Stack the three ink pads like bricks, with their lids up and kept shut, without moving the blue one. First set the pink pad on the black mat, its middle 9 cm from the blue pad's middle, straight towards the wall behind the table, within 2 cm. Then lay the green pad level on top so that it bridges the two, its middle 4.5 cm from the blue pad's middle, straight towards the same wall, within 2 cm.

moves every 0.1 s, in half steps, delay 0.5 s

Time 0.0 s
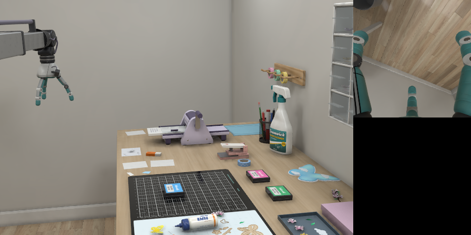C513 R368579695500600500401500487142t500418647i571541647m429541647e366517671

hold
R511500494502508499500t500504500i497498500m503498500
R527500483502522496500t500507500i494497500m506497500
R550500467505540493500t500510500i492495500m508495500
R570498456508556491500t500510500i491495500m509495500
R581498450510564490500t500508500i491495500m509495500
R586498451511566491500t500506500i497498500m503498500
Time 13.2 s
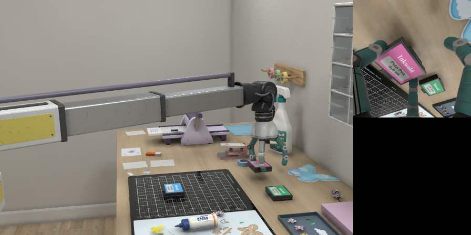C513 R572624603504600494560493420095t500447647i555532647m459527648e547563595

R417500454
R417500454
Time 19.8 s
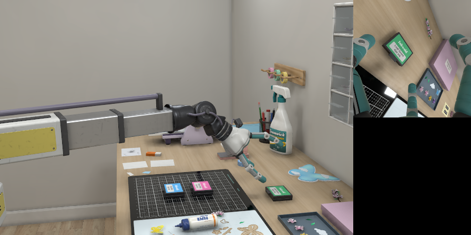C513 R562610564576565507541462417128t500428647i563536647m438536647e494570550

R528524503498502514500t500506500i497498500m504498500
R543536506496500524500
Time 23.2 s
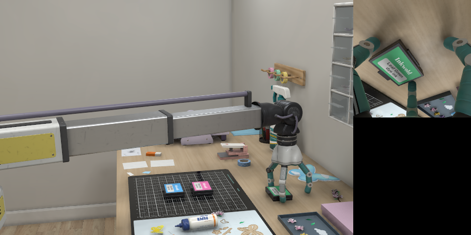C513 R580634565502600496558496418111t500436646i555532647m445532647e556572559

R503502495t500515500m510490498
R503502495m507490499
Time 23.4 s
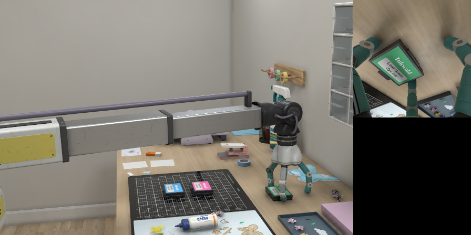C513 R580633565502600496558496418103t500437646i555532647m456526648e556572559

Rm505490499
hold
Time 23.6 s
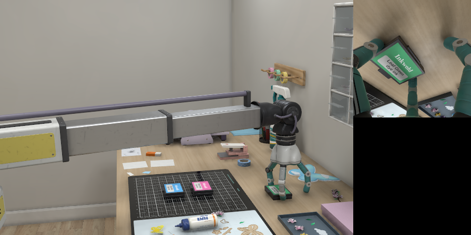C513 R580633566501600497558496419096t500442647i555532647m461525648e556572560

Rt500517500m504490499
Rm504491499
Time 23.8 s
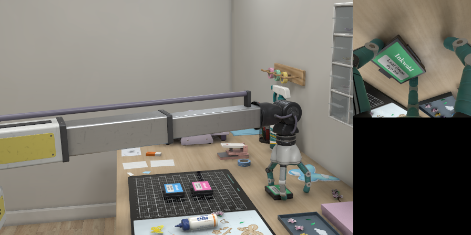C513 R580634565501600497558496419095t500441647i555532647m464525648e556572560

R503500497
R503490497m504491499e493490511
R503474497m504490499e492474509
R502458499m507487499e493460508
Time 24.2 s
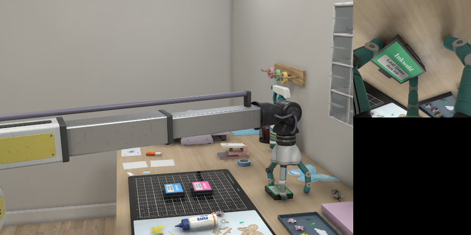C513 R580634565501600497558496418095t500441647i555532647m464525648e556572560

R498450501496500498500t500515499m510486498e495456507
R498456501t500516499m511486498e497458505
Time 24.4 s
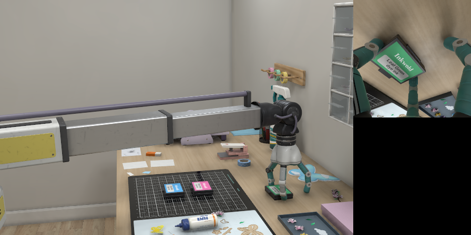C513 R580634565502600497558496418095t500441647i555532647m463524648e556572560

R498470501499500498500t500517499e497470503
Rt500518499
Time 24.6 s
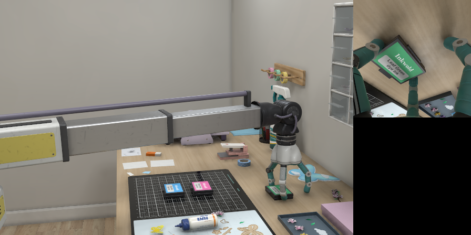C513 R580633565502600496558496418095t500442647i555532647m462525648e556572560

R500498500t500518498
R502500499
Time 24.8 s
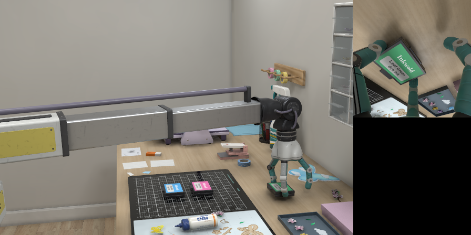C513 R581629564503600494558494419095t500446648i555532647m459527648e555567560

hold
hold
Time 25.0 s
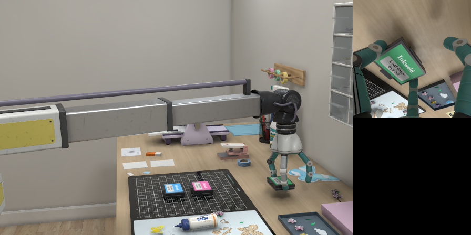C513 R580624565503600493558493419095t500447648i555532647m459527648e555563561

R478500502
R453500505
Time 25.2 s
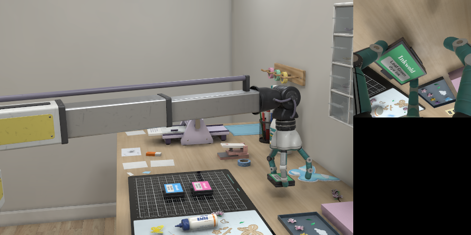C513 R580622565504600493558492419094t500448648i555532647m459529648e555561561

R425500509
R408500513501498502500
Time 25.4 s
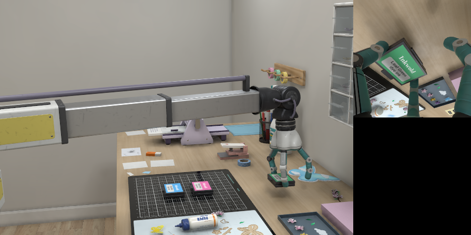C513 R580622565504600493558492419094t500449648i555532647m459529648e555561561

R399500515
R399498512
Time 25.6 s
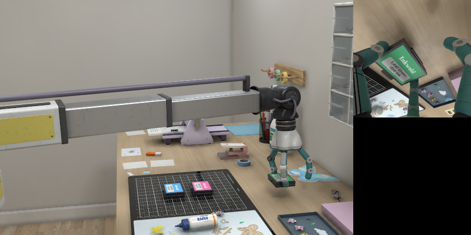C513 R581622565504600493558492419094t500450648i555532647m458529648e555561561

R399498512
R399500515
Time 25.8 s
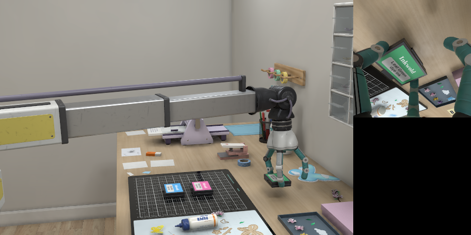C513 R578622565504600493558492419094t500450648i555532647m458530648e550561561

R400500514500498500500
R399500512
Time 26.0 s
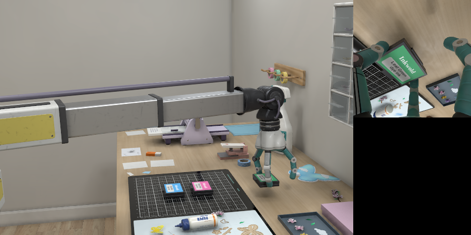C513 R566623567504600493558493419094t500450648i555532647m458530648e541561562

R399498512
R400500514
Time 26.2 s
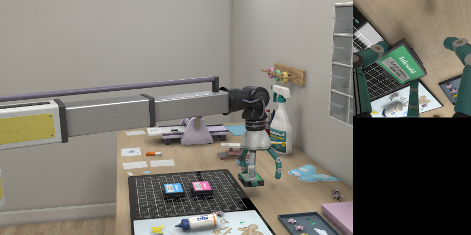C513 R555622568503600494558493419094t500450648i555532647m458530648e530561563

R412500512
R426500511
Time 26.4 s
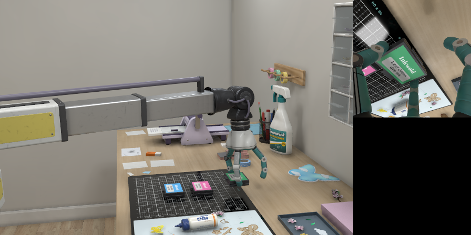C513 R544622570503600494558493419094t500450648i555532647m458530648e519561564

R445498508
R461498506
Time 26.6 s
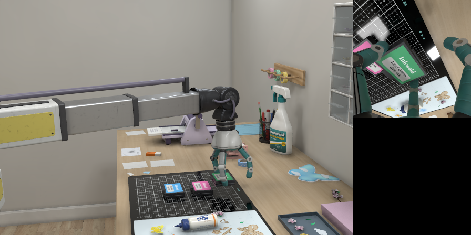C513 R533622571504600494559492420094t500450648i555532647m458530648e509561564

R480500501
hold
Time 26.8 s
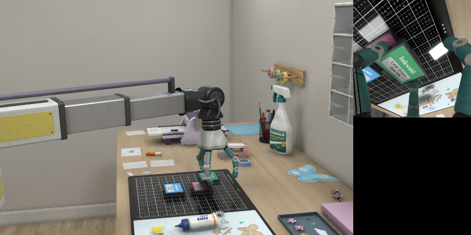C513 R523622573504600494559492420094t500450648i555532647m458530648e498561565

hold
hold
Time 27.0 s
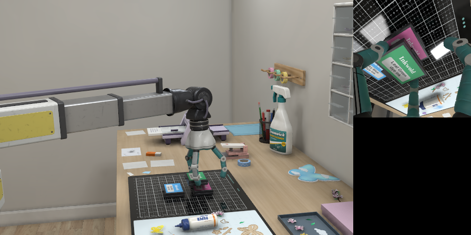C513 R514622574504600493559492420094t500450648i555532647m458530648e490561566

R500502500
R498510501e500512503
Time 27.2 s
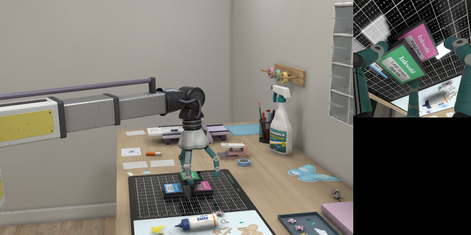C513 R510622575504600493559493420094t500450648i555532647m458530648e486561566

R498524501e498524501
R500532500e500532500
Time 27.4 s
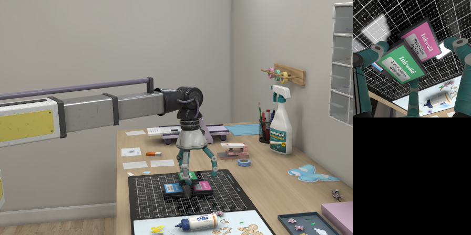C513 R509622575504600494559493420094t500450648i555532647m458530648e485561566

R502528499e500528500
hold
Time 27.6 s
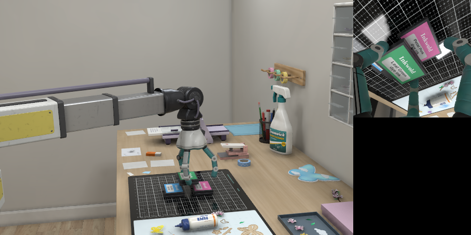C513 R509622575504600494559493420094t500450648i555532647m458530648e485561566

R500502500
hold
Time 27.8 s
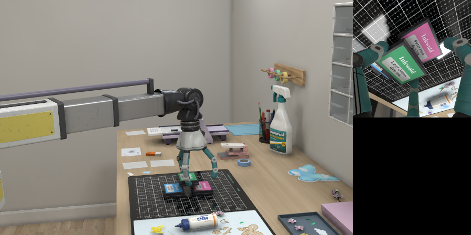C513 R509624575504600494559493420094t500450648i555532647m458530648e485562566

hold
Rt500511499m510487499
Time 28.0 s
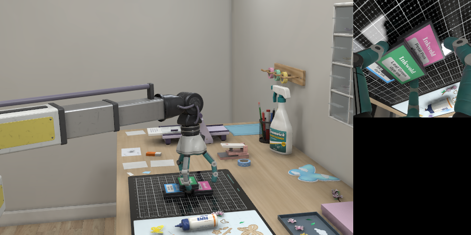C513 R509627575503600494559493420094t500450648i555532647m458530648e485565566

Rt500504500m503496500
Rt500499500m499500500
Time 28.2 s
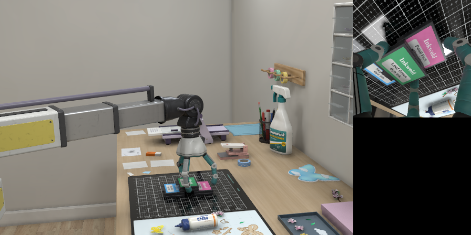C513 R509628575503600494559493420094t500450647i555532647m458530648e486567566

hold
Rt500499500i502501500m499500500
R500500500
Rt500497500i504502500m497501500
Rt500491500i506504500m492502500
Rt500485499i509505500m488502499
Rt500485499i510506499m487503499
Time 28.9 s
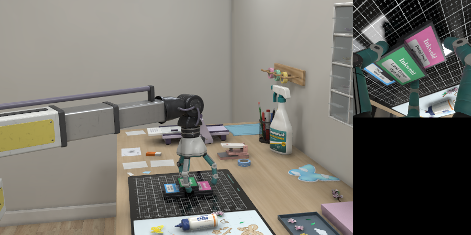C513 R509628575503600494559493420097t500448647i555532647m457532648e486567566

Rt500488499i508505499m489503499
Ri504502500
Rt500498500i501500500
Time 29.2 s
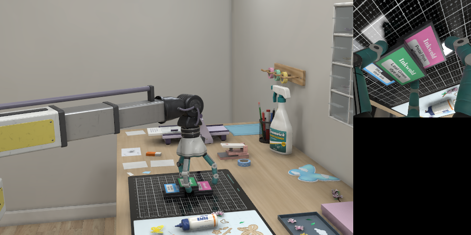C513 R509628575503600494559493420098t500448647i557533647m456532648e485567566

Ri499499500
Ri498499500m499500500
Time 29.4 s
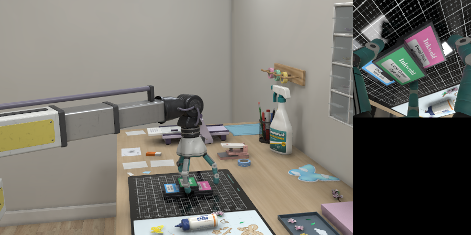C513 R509628575503600494559493420113t500439647i562536647m449533648e485567566

Ri498499500
Ri498499500
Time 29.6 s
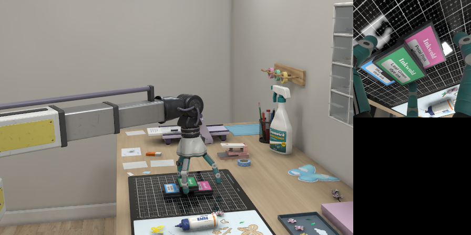C513 R509628575503600494559493420129t500430647i569540647m442535647e485567566

Ri498499500
Ri498499500
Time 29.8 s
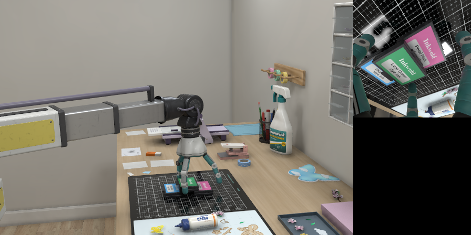C513 R509628575503600494559493420133t500428647i570540646m439536647e485567566

R499500498501498492500i497499500
R497498500503498485500i497499500
R494494499506498475500i498499500
R493490501508500468500i499499500
R490484498507500464500
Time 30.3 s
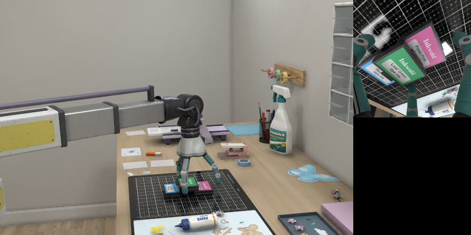C513 R509628575503600494559493420131t500428647i567538647m438536647e485567566

R492478499507498464500
R492474499507498464500
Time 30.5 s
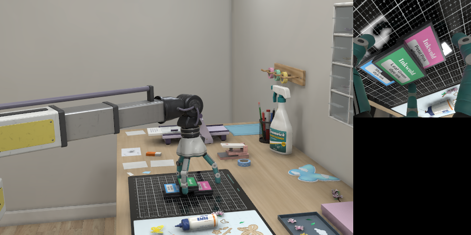C513 R509628575504600494559492420130t500428647i566538647m438536647e484567566

R490470500510498464500
R486464501510496464500
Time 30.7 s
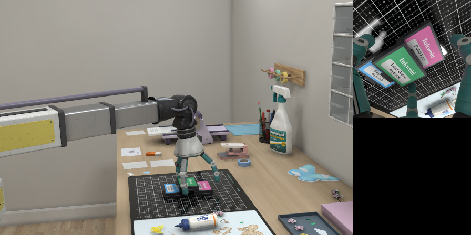C513 R509628575514599496559488420129t500428647i563537647m438536647e479567565

R478462505511494466500
R461462519515492470500
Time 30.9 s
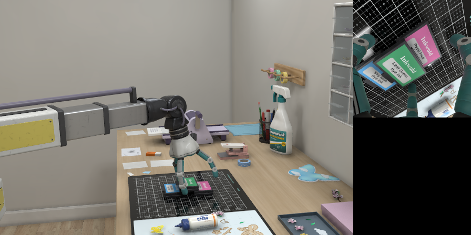C513 R508626575527596498557482420128t500428647i563536647m438536647e471567563

R446462528520486474500
R435464534522482480500
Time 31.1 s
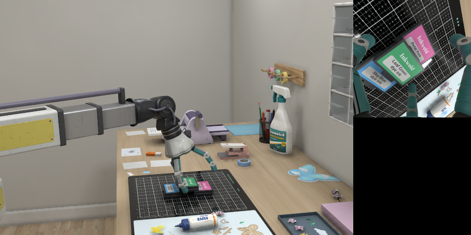C513 R508623575540592501555477420128t500428647i563536647m438536647e463567561

R431468538524478486500
R428474545527476491500
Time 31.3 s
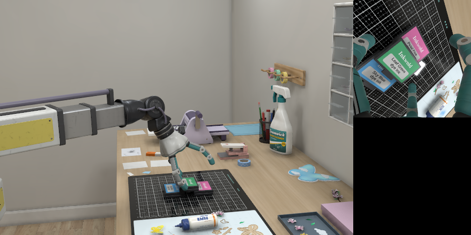C513 R507621575549587503553474419128t500428647i563536647m438536647e455567558

R427478543526476497500
R436486542521476504500
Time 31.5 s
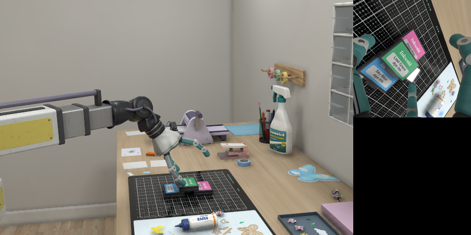C513 R505616576559580508551471419128t500428647i563536647m438536647e446567556

R445494537516478507500
R459498528512484508500
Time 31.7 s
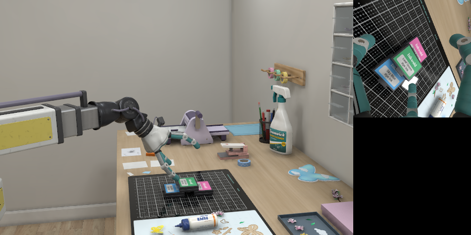C513 R497611581566572520554473421128t500428647i563536647m438536647e437567553

R471500521508488507500
R484500513
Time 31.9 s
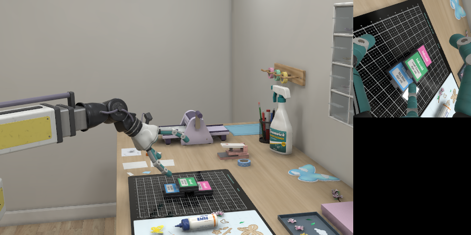C513 R489608586566567533560478423128t500428647i563536647m438536647e429567550

R495500504501498502500
hold
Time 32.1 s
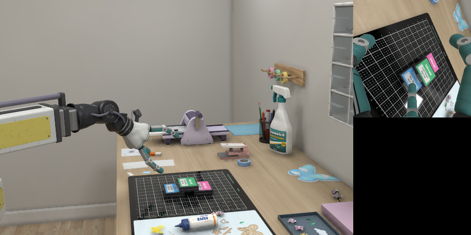C513 R483607590564565541565483426128t500428647i563536647m438536647e424567548

hold
hold
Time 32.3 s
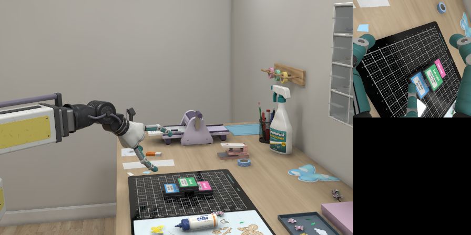C513 R478606594559564549571489430128t500428647i563536647m438536647e422567547

hold
hold
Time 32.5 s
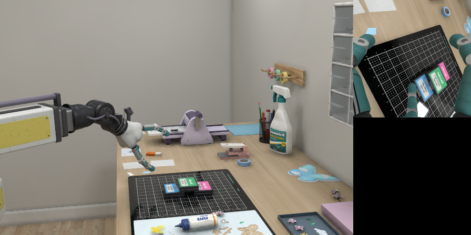C513 R475606596556564553574492433128t500428647i563536647m438536647e422567547

hold
hold
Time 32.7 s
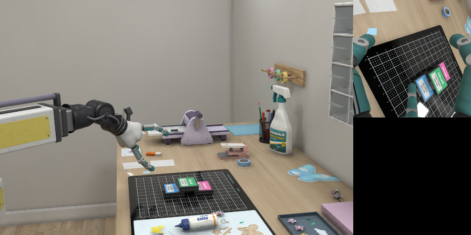C513 R475606596556564553574492433128t500428647i563536647m438536647e422567547

hold
hold
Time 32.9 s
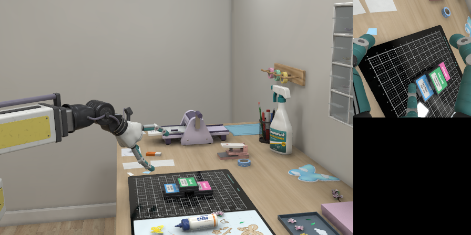C513 R475606596555564553574492433128t500428647i563536647m438536647e422567547

hold
hold
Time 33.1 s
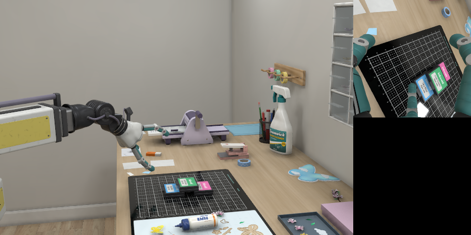C513 R475606596555564553574492433128t500428647i563536647m438536647e422567547

hold
hold
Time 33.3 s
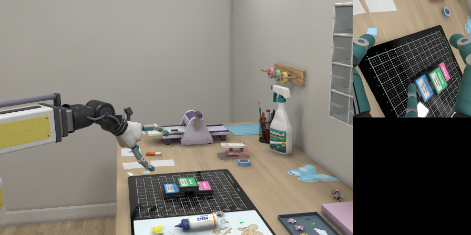C513 R475606596555564553574492433128t500428647i563536647m438536647e422567547

done
